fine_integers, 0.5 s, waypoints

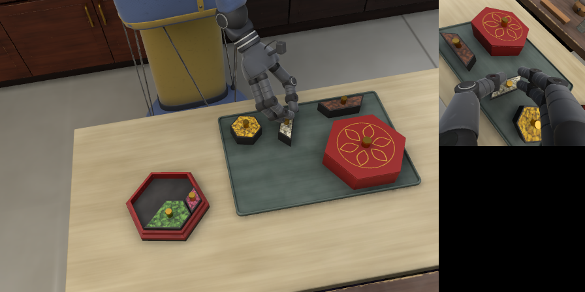R 612 184 886, 65 35 -67, 64 -73 24, 20, tips 0 -22 177, 15 21 178, -15 21 178. Camera 1248 -73 1693, -58 7 -81, 22 97 -7
61196,18385,88647,-25832,-11168,-12367,2031,0,-2209,17699,1517,2060,17802,-1517,2084,17822

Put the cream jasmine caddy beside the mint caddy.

61117,18479,86280,-25835,-11161,-12357,2028,0,-2215,17697,1517,2017,17813,-1517,2078,17828
